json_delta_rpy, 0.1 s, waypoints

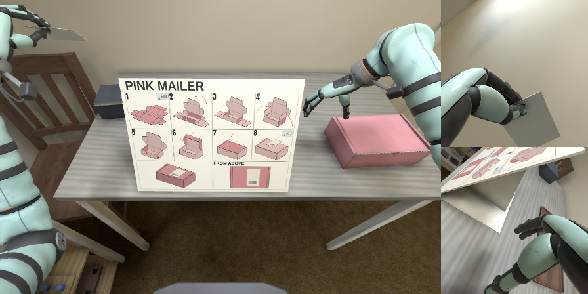R 569 -288 947, -4 -14 -99, 28 95 -14, 81, tips 13 -11 103, 18 89 104, 3 90 105. L 607 365 1152, 90 -25 -35, -37 -4 -93, 0, tips 13 -35 104, 17 -43 105, 4 -45 105. Base. Head 0 43. Camera 156 3 1334, 61 0 -79, 0 -100 0

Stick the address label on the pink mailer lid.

{"right": {"position": {"x": 0.2, "y": -2.0, "z": -0.7}, "rotation": {"roll": 0.4, "pitch": 0.2, "yaw": -0.4}, "grip": 0.99, "thumb": {"thumb_x": 0.0, "thumb_y": -0.2, "thumb_z": 0.4}, "index": {"index_x": 0.2, "index_y": 1.6, "index_z": 0.0}, "middle": {"middle_x": 0.1, "middle_y": 0.3, "middle_z": 0.0}}, "left": {"position": {"x": 0.5, "y": -2.5, "z": 0.6}, "rotation": {"roll": 0.0, "pitch": 0.8, "yaw": 0.2}, "thumb": {"thumb_x": 1.7, "thumb_y": -9.4, "thumb_z": -3.3}, "index": {"index_x": -0.2, "index_y": 7.7, "index_z": -3.0}, "middle": {"middle_x": -0.4, "middle_y": 2.1, "middle_z": -1.1}}, "base": {"forward": 10.5, "left": -111.2, "turn_left": -0.2}, "head": {"pan": -0.3, "tilt": 0.6}}
